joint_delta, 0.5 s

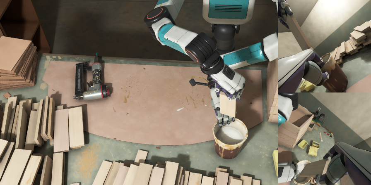R joints 98 14 -63 55 97 -83 -31, 641 11 346, 0 0 -100, 29 96 0, 29, tips 14 9 123, 15 74 123, 7 32 73, -8 29 67, -17 30 59. L joints 98 8 -120 100 29 -95 126, 593 -5 112, 46 16 -87, -82 -30 -49, 3, tips 15 -39 121, 21 -61 122, 5 -53 123, -13 -55 120, -28 -67 107. Torso joints 381. Camera 1422 -68 1323, -61 -18 -78, -17 98 -10

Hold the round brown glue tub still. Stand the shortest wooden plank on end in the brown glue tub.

R510458506434508486443485t500507498i500491499m500500502l501501502 L500499499500499498500497t499490497i500504499m500504498r500501500l500500500
